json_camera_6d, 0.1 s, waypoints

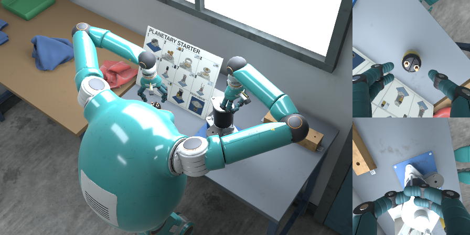R 231 -32 1608, 7 63 78, -83 47 -30, 0, tips 0 -10 130, 12 -3 126, -12 11 132. L -99 -84 1812, 8 62 78, -100 7 4, 62, tips 0 40 146, 12 -39 147, -12 -39 147. Base. Camera 1465, -8 -63 -78
{"right": {"position": [0.231, -0.032, 1.608], "rotation": [0.559, 0.618, -0.553, -0.826, 0.474, -0.304], "gripper": 0.000, "thumb": [0.000, -0.010, 0.130], "index": [0.012, -0.003, 0.126], "middle": [-0.012, 0.011, 0.132]}, "left": {"position": [-0.099, -0.084, 1.812], "rotation": [0.027, 0.781, -0.624, -0.997, 0.069, 0.043], "gripper": 0.062, "thumb": [0.000, 0.040, 0.146], "index": [0.012, -0.039, 0.147], "middle": [-0.012, -0.039, 0.147]}, "base": [0.000, 0.000, 0.000]}

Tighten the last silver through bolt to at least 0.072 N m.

{"right": {"position": [0.229, -0.030, 1.609], "rotation": [0.338, 0.716, -0.611, -0.938, 0.308, -0.158], "gripper": 0.000, "thumb": [0.000, 0.010, 0.114], "index": [0.012, -0.010, 0.121], "middle": [-0.012, -0.011, 0.118]}, "left": {"position": [-0.099, -0.085, 1.811], "rotation": [0.035, 0.780, -0.625, -0.996, 0.076, 0.038], "gripper": 0.063, "thumb": [0.000, 0.040, 0.146], "index": [0.012, -0.039, 0.147], "middle": [-0.012, -0.040, 0.147]}, "base": [0.000, 0.000, 0.000]}
